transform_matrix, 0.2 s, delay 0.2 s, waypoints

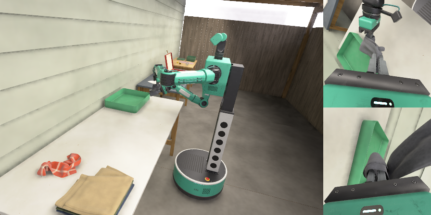R 609 -16 193, 84 32 -43, 27 45 85, 4. L 557 90 317, 13 -51 -85, -51 70 -50, 6. Base. Camera 76 1769 845, 22 -89 -40, -95 -28 10
right matrix: -0.465 0.269 0.843 0.609 0.836 0.446 0.319 -0.016 -0.290 0.854 -0.433 0.193; gripper: 0.004
left matrix: -0.847 -0.514 0.134 0.557 -0.504 0.699 -0.508 0.090 0.168 -0.498 -0.851 0.317; gripper: 0.006
base: 0.000 0.000 0.000

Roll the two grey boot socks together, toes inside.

right matrix: -0.382 0.381 0.842 0.609 0.922 0.211 0.324 -0.016 -0.054 0.900 -0.432 0.193
left matrix: -0.839 -0.524 0.146 0.556 -0.511 0.667 -0.543 0.095 0.187 -0.530 -0.827 0.297; gripper: 0.005
